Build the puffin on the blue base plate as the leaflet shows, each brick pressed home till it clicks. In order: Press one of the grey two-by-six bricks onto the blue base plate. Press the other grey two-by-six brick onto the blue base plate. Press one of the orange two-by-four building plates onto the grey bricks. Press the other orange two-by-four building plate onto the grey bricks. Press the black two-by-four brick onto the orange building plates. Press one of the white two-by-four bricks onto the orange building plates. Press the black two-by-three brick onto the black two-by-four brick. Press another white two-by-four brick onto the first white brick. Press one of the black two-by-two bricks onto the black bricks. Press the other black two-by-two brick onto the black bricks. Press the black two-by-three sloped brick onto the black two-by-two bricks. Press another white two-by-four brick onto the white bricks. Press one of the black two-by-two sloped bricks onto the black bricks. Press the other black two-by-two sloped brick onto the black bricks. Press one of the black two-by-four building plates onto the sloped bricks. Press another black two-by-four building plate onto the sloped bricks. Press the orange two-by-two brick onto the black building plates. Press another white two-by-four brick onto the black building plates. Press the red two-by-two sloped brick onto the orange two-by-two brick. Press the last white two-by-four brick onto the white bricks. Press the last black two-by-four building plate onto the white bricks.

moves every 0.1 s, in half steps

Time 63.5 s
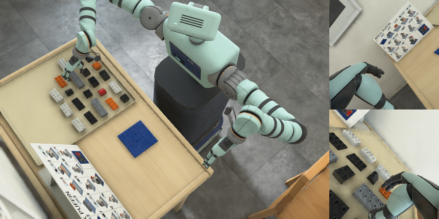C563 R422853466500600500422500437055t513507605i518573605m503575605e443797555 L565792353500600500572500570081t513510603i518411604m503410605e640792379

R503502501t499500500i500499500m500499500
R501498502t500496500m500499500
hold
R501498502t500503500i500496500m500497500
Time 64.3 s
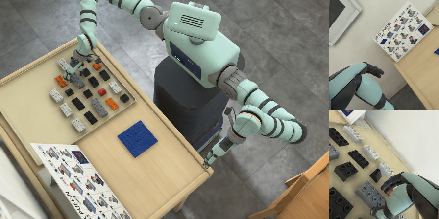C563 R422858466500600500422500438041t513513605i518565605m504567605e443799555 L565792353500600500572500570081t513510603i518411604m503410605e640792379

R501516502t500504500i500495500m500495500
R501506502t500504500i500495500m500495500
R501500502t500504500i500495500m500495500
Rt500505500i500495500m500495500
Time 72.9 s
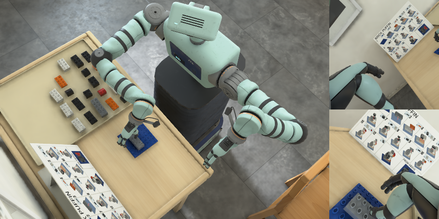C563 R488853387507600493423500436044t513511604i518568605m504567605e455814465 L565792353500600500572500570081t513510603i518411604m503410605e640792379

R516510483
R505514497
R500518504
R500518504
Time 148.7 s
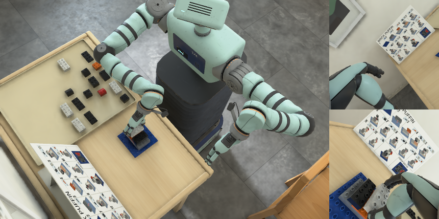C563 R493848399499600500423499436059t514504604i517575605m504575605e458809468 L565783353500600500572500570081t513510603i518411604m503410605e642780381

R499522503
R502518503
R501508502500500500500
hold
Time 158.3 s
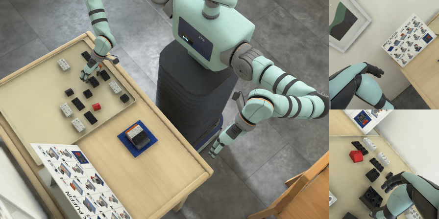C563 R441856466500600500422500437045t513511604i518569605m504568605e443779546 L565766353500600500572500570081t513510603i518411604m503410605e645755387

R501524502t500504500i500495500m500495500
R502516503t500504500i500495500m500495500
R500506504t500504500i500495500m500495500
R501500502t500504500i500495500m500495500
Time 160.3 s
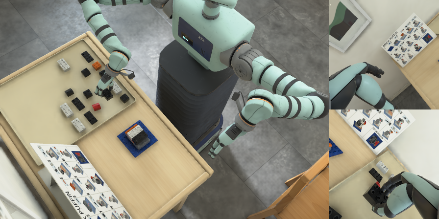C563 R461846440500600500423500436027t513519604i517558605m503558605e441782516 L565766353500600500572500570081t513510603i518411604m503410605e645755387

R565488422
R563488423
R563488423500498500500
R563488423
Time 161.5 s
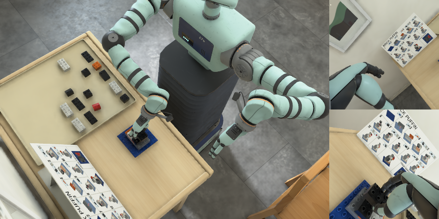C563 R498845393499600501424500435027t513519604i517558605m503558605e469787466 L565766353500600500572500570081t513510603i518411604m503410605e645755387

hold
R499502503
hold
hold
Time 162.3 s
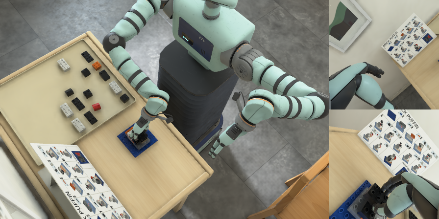C563 R498846393499600500424500435027t513519604i517558605m503558605e470788466 L565766353500600500572500570081t513510603i518411604m503410605e645755387

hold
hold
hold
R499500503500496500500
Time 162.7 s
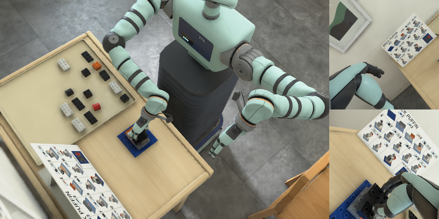C563 R498846393499600500425500434027t513519604i517558605m503558605e469788466 L565766353500600500572500570081t513510603i518411604m503410605e645755387

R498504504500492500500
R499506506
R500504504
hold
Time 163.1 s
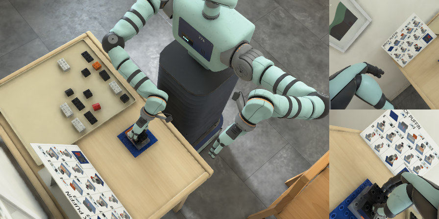C563 R498848393499600500427500432027t513519604i517558605m503558605e469789467 L565766353500600500572500570081t513510603i518411604m503410605e645755387

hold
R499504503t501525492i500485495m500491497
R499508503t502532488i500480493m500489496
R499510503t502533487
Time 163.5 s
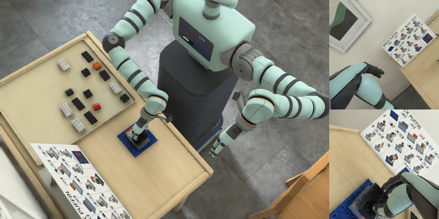C563 R498848393499600500427499432026t513519604i518557605m503557605e469790467 L565766353500600500572500570081t513510603i518411604m503410605e645755387

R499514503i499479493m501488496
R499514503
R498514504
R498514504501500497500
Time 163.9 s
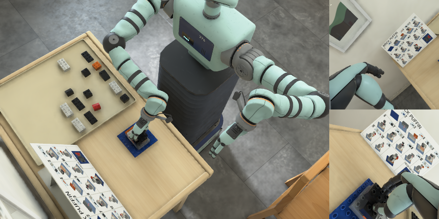C563 R498849393499600500427499432025t512520604i516557605m503557605e469790467 L565766353500600500572500570081t513510603i518411604m503410605e645755387

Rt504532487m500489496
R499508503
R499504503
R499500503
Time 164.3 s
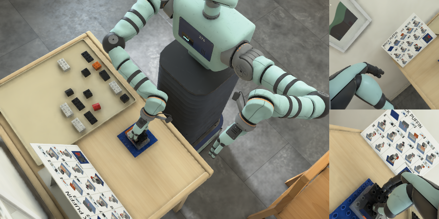C563 R498849393500600500427500432025t512519604i516557605m503557605e469790467 L565766353500600500572500570081t513510603i518411604m503410605e645755387

R499498503
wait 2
R499498503t502517495i501489497m501494498
R499496503t500499500i500499500m500499500
Ri500501500m500501500
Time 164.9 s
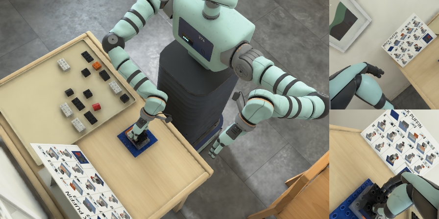C563 R498849393500600500427500432028t513517604i517558605m503558605e469790467 L565766353500600500572500570081t513510603i518411604m503410605e645755387

R499496503t500499500i499502500m500502500
R499494503t500499500i499502500m500503500
R499492503t500499500i500503500m500503500
R500484504t500493500i500508500m500508500e503486493
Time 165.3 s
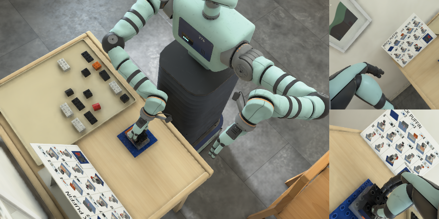C563 R498848393500600500427500432033t512516604i516561605m503561605e469790467 L565766353500600500572500570081t513510603i518411604m503410605e645755387

R500474504i501507500
R501466502t500496500i501505500
R501464502
R499470503i501501500
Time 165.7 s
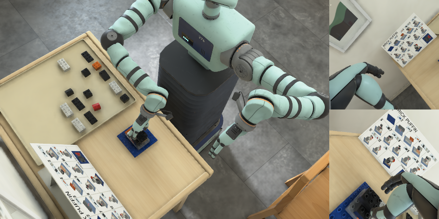C563 R498841393500600500427500432045t512510604i517567605m503568605e468785467 L565766353500600500572500570081t513510603i518411604m503410605e645755387

R499480503
R499488503
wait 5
R502498503
hold
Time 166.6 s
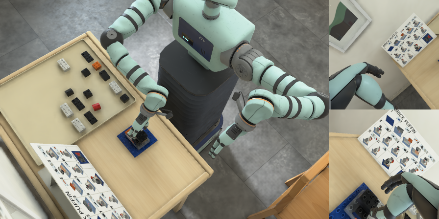C563 R498840393500600500427500432045t512510604i518568605m503568605e468784467 L565766353500600500572500570081t513510603i518411604m503410605e645755387

hold
hold
R491496515500496500500t500495500i500506500m501506500
R476498529500492500500t500489500i500511500m501511500
R457498545500486500500t500484500i500515500m500516500
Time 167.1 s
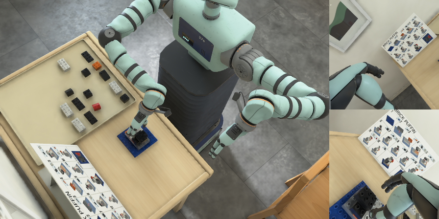C563 R495840396500600500429500430055t512506605i518573606m504573605e464784470 L565766353500600500572500570081t513510603i518411604m503410605e645755387

R443498559500478500500t501486499m500514500
R433500567500474500500i500507500
R430500574500472500500i500504500
R429500575500468500500
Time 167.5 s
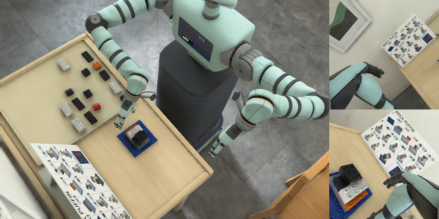C563 R481840410500600500444500417081t513493604i518586605m503586605e450785489 L565766353500600500572500570081t513510603i518411604m503410605e645755387

R429502575502466499500t500499500
R429504575502466499500
R429504572500466500500
R429506572500464500500e484480604
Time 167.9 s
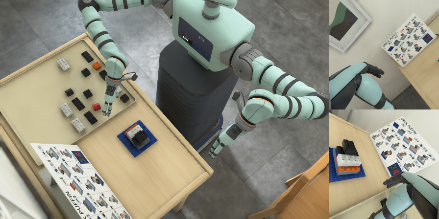C563 R465841426500600500467500406081t513492604i518585606m504587605e441784514 L565766353500600500572500570081t513510603i518411604m503410605e645756387

R429504572500464500500
R431504571502464499500
R433506570502464499500
R433506570500464500500
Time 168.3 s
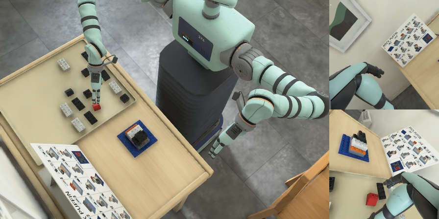C563 R450843441500600500495500400081t513492604i518585606m504587605e440778534 L565766353500600500572500570081t513510603i518411604m503410605e645755387

R430504569500464500500
R431504571500464500500
R431504571500464500500
R429504572500464500500
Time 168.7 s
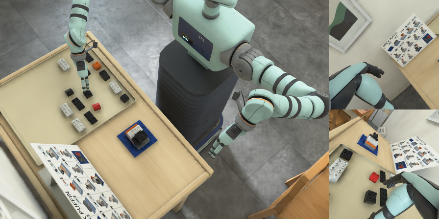C563 R434845457500600500522500402081t513492604i518585606m504587605e443778546 L565766353500600500572500570081t513510603i518411604m503410605e645755387

R429504572500464500500
R432506573500466500500
R432506573501468502500
R433508570503470501500
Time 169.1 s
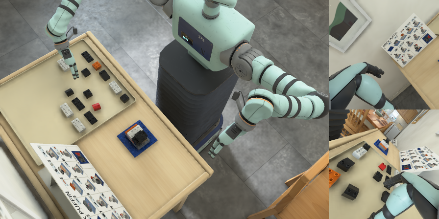C563 R418846473500600499546499411081t513492604i518585606m504587605e444782550 L565766353500600500572500570081t513510603i518411604m503410605e645755387

R437510565503472501500
R448516556501476502500e497534480
R463526542501482502500e499542479
R480528524e498536482
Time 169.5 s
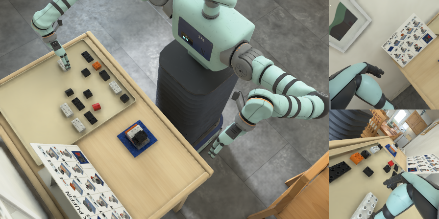C563 R406850485500600498561499421081t513492604i518585606m504587605e443789547 L565766353500600500572500570081t513510603i518411604m503410605e645755387

R494524509503498501500e498526485
R501512502e499514491
hold
R503498501
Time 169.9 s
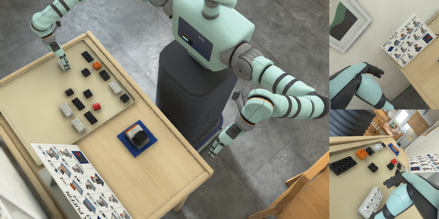C563 R405854486500600499562499421081t513492604i518585606m504587605e444792545 L565766353500600500572500570081t513510603i518411604m503410605e645755387

hold
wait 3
R502496499
hold
hold
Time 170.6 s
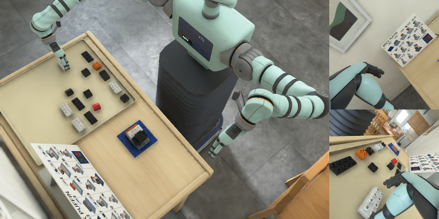C563 R405854486500600500562500421081t513492604i518585606m504587605e444792545 L565766353500600500572500570081t513510603i518411604m503410605e645755387

R503508501t500505501i500500499m500497500
R504520500t500508501i500498500m500495500
R503524501m500495500e501526490
R501524502t500505500m500495500e504528491
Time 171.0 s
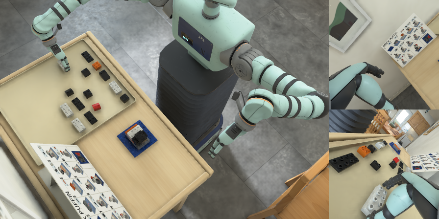C563 R405858486500600500562500421069t513499605i517580607m504582605e444795544 L565766353500600500572500570081t513510603i518411604m503410605e645755387

R503516501t499503500m500495500
R501506502t499504500i500503498m500495500
Rt500504500i500508498m500495500
Rm500495500
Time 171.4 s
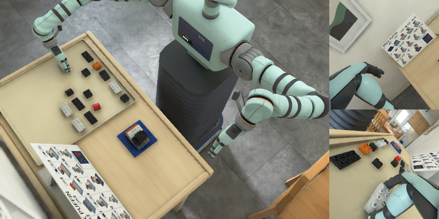C563 R405860486500600500562500421064t512502605i517581607m504577605e444797543 L565766353500600500572500570081t513510603i518411604m503410605e645755387

Rt500499500m500499500
Rt500505501i500498501m500498500
Rt500513500i500492502m500496500
Rt500518499i500490502m500495499
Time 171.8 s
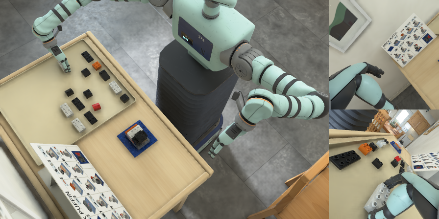C563 R405860486500600500562500421061t513505605i517581607m503577605e444797543 L565766353500600500572500570081t513510603i518411604m503410605e645755387

Rt500515499m500494499
Ri500494501m500489499
Rt499513499i500493501m500488499
hold
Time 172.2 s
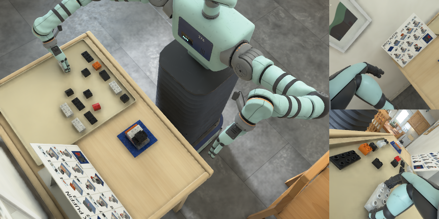C563 R405860486500600500562500421059t513506605i517579607m503577605e444797543 L565766353500600500572500570081t513510603i518411604m503410605e645755387

Rt499514499i500495501
hold
R503482501
R504464500
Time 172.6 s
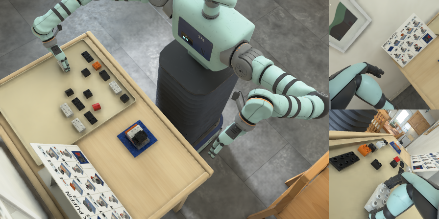C563 R405858485500600500562500421059t513506605i517579607m503577605e444797544 L565766353500600500572500570081t513510603i518411604m503410605e645755387

R518450487500508500500
R535442469500516500500
R554452450500524500500
R569470436500530500500
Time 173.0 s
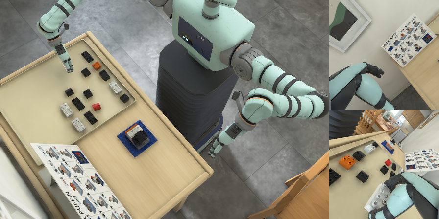C563 R414848477499600501550501413059t513506605i517579607m503577605e445790550 L565766353500600500572500570081t513510603i518411604m503410605e645755387

R575480430499534498500
R575484428497536499500
R573486429497536499500
R571484432497536499500
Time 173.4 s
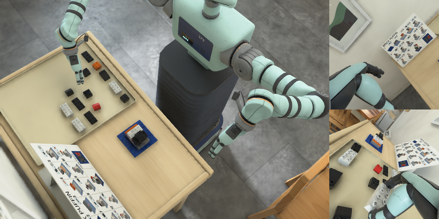C563 R430845461499600501524501403059t513506605i517579607m503577605e445787551 L565766353500600500572500570081t513510603i518411604m503410605e645755387

R570484435497538499500e489482471
R570486435497538499500
R569486436497536499500
R567486437497536499500
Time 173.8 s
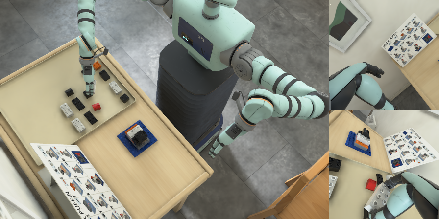C563 R445843447500600500496500400059t513506605i517579607m503577605e442785543 L565766353500600500572500570081t513510603i518411604m503410605e645755387

R567486437499536498500
R567486437499538498500
R567488437498538501500
R567486437498538501500
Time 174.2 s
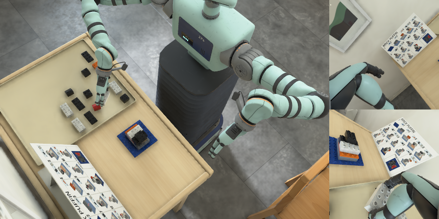C563 R460841432499600500468500405059t513506605i517579607m503577605e441789527 L565766353500600500572500570081t513510603i518411604m503410605e645755387

R568486435500538500500
R569486434500536500500
R571486432498536501500
R576488432498536501500
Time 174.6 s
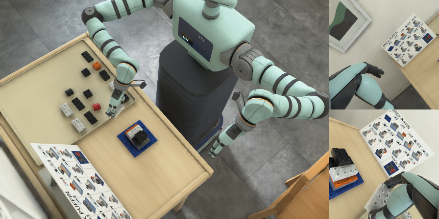C563 R475838417499600500443500418059t513506605i517579607m503577605e445792501 L565766353500600500572500570081t513510603i518411604m503410605e645755387

R574488433497534499500
R570490435499532498500
R561498443500526500500t499515499m501490500
R548508456498518501500
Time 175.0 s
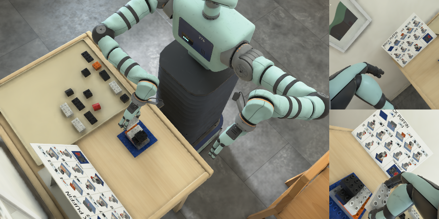C563 R490838402499600500426500432059t512506605i517579607m503577605e458791478 L565766353500600500572500570081t513510603i518411604m503410605e645755387

R529516475498510501500
R514520492
R504512500
hold
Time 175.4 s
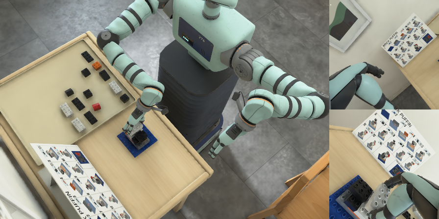C563 R493842400499600500424499435059t512506605i518579607m504577606e463793473 L565766353500600500572500570081t513510603i518411604m503410605e645755387

hold
hold
hold
hold
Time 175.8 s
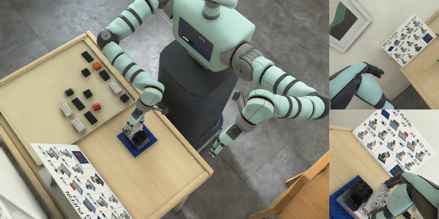C563 R493842399499600500424499435059t512506605i518579607m504577606e463793473 L565766353500600500572500570081t513510603i518411604m503410605e645755387

R499496506
hold
hold
hold
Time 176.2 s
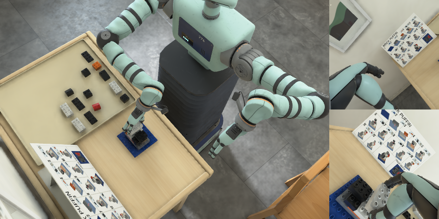C563 R493842400499600500424499435059t512506605i518579607m504577606e463793473 L565766353500600500572500570081t513510603i518411604m503410605e645755387

R500510504
R500522504497500499500
R500522504
R502518503
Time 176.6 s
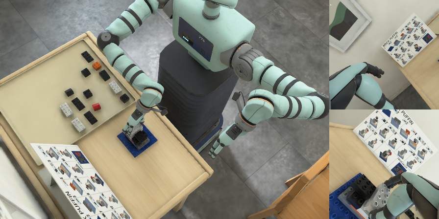C563 R493846400499600499424499435059t512506605i518579607m504577606e463796474 L565766353500600500572500570081t513510603i518411604m503410605e645755387

R501510502
Rt501515499i499496500
hold
hold
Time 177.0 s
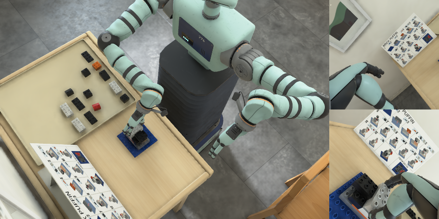C563 R493847400500600499424499435059t512506605i517578607m504577606e463797474 L565766353500600500572500570081t513510603i518411604m503410605e645755387

R501496502501500502500
hold
R501500502
R501504502
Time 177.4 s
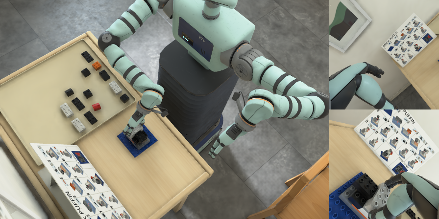C563 R493848400499600499424499435059t513506605i517578607m504577606e464797474 L565766353500600500572500570081t513510603i518411604m503410605e645755387

hold
hold
R499504503t501519498i500493501m501488499
R499510503t502530495i500485501m500484498
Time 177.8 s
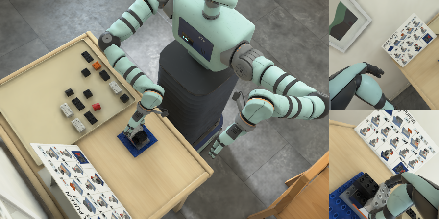C563 R493848400499600499424498434059t512506605i517578607m504577605e464797474 L565766353500600500572500570081t513510603i518411604m503410605e645755387

R500514504t502533494i500483501m500483498
R499520503t502534493i500483500m500482497
R499524503
R499526503t503534492i500482500m500484498
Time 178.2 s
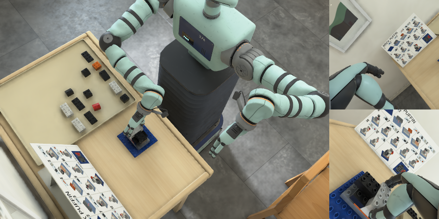C563 R493850400498600499424498434058t512507605i517577607m503577605e464798474 L565766354500600500572500570081t513510603i518411604m503410605e645755387

hold
hold
R499512503
R500504504
R499500503
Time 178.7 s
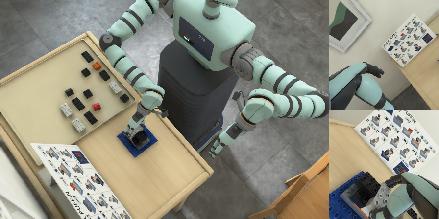C563 R493850400498600499424498434058t512507604i517577607m503577605e464798474 L565766353500600500572500570081t513510603i518411604m503410605e645755387

R499496503
R500496504
R500496504
hold
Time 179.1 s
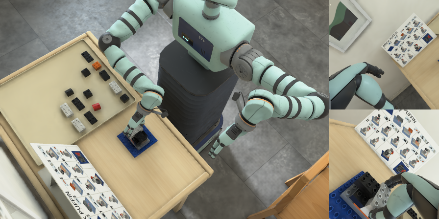C563 R493849400499600499424499435058t513507604i517577607m503577605e464798474 L565766353500600500572500570081t513510603i518411604m503410605e645755387

hold
Rt501518499i500491501m500492500
R499494503t499500500i500499500m500499500
Rt500499500i500501500m500501500
R500494504t500499500i500502500m500502500
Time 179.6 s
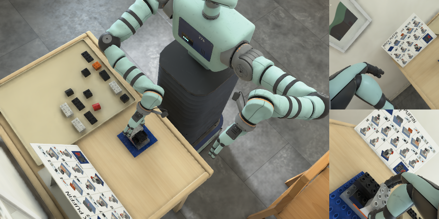C563 R493849400499600499424499435062t513504604i517578607m503578605e464798474 L565766353500600500572500570081t513510603i518411604m503410605e645755387

R500494504t500499500i500502500m500502500
R499492503t500498500i500502500m500503500
R501482502t500490499i500506499m500508500
R501474502i500507498m500506500
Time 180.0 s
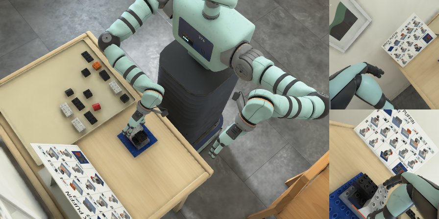C563 R493847400499600499424499435073t512498604i517584606m503584605e464797474 L565766353500600500572500570081t513510603i518411604m503410605e645755387

R499468503t500493500i500506498m500502500
R500464504t500498500
R502470503
R501478502i501502499
